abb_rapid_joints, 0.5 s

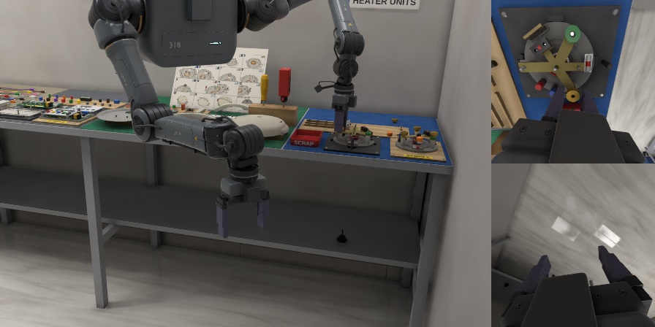R joints 30 -7 -11 69 0 -100 13, 587 -120 -3, 0 0 -100, 0 -100 0, 94. L joints 23 113 -66 130 -45 -6 143, 197 500 67, 0 0 -100, 55 -84 0, 33. Torso joints 538. Base. Camera 1499 -656 531, -81 48 -34, 50 86 2
T_ROB_R: MoveAbsJ [30.0,-6.6,-11.1,69.1,-0.5,-99.8,13.4], vmax, fine, tool0;
T_ROB_R: g_MoveTo 94.0;
T_ROB_L: MoveAbsJ [23.2,113.4,-66.0,130.1,-45.1,-6.4,142.8], vmax, fine, tool0;
T_ROB_L: g_MoveTo 33.4;
Set_torso [537.9];
Set_base [0.0,0.0,0.0];

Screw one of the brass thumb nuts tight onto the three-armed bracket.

T_ROB_L: MoveAbsJ [24.7,113.1,-66.8,130.1,-45.8,-6.6,166.3], vmax, fine, tool0;
T_ROB_L: g_MoveTo 14.4;
Set_base [-0.1,-0.1,0.0];
